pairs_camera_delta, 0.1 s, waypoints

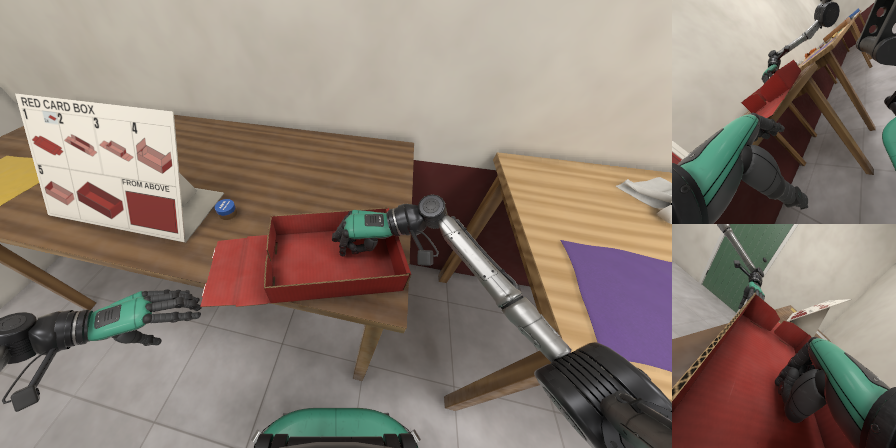R 15 65 599, -43 57 69, -90 -33 -29, 0, tips 21 44 81, 18 44 123, 6 44 74, -10 40 67, -23 38 59. L -347 221 544, 45 44 78, -80 59 13, 96, tips 15 12 123, 21 -104 125, 4 -106 125, -12 -107 121, -28 -104 102. Base. Head 0 42. Camera 1306, 0 -66 -75

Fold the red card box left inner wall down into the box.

R: position x=+2 y=+7 z=+8 rotation rx=-0.2 ry=+0.5 rz=-0.5 thumb thumb_x=+0 thumb_y=+0 thumb_z=+0 index index_x=+2 index_y=-10 index_z=-5 middle middle_x=+0 middle_y=+0 middle_z=+0 ring ring_x=+0 ring_y=-1 ring_z=+0 little little_x=+0 little_y=+0 little_z=+1 | L: position x=+21 y=-1 z=+6 rotation rx=+0.0 ry=+0.8 rz=+0.9 thumb thumb_x=+0 thumb_y=-1 thumb_z=+0 index index_x=+0 index_y=-2 index_z=+0 middle middle_x=+0 middle_y=+0 middle_z=+0 ring ring_x=+0 ring_y=+0 ring_z=+0 little little_x=+0 little_y=+0 little_z=+0 | base forward=+0 left=+0 turn_left=-0.1 | head pan=-0.1 tilt=+0.0
